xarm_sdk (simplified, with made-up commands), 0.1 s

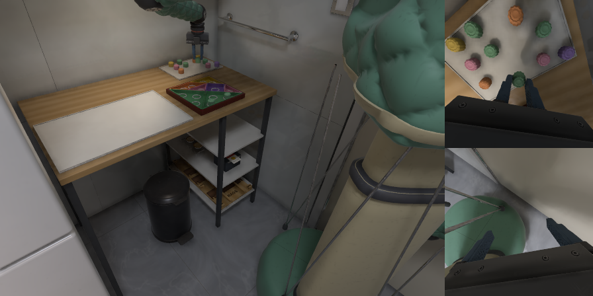R 23 -272 448, 40 -1 -92, -4 -100 -1, 110. L 798 580 927, 0 0 -100, -8 -100 0, 27. Base. Camera -589 512 1405, 79 -5 -62, -3 -100 4
right.set_servo_cartesian([22.8, -272.1, 448.4, -179.3, -23.4, -2.6])
right.set_gripper_position(850)
left.set_servo_cartesian([797.5, 580.1, 927.4, -179.8, 0.0, -4.5])
left.set_gripper_position(212)
base.move(0.0, 0.0, 0.0)

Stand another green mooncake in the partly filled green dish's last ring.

right.set_servo_cartesian([22.7, -272.0, 448.4, -179.3, -23.3, -2.6])
left.set_servo_cartesian([739.8, 566.8, 929.5, -180.0, 0.1, -4.5])
left.set_gripper_position(205)
